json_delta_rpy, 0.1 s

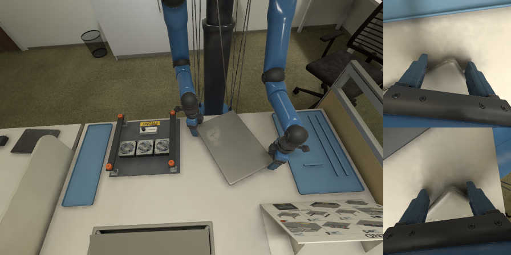R 357 -164 766, 1 12 -99, -95 31 2, 71. L 571 173 770, -1 -10 -99, 95 -31 2, 71. Base. Camera 918 -174 1598, -56 -2 -83, 6 100 -6

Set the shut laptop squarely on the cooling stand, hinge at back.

{"right": {"position": {"x": 10.3, "y": -4.7, "z": 0.0}, "rotation": {"roll": 0.0, "pitch": 0.3, "yaw": 3.3}, "grip": 0.74}, "left": {"position": {"x": -11.3, "y": 4.5, "z": -0.5}, "rotation": {"roll": 0.1, "pitch": 0.1, "yaw": 3.2}, "grip": 0.74}}
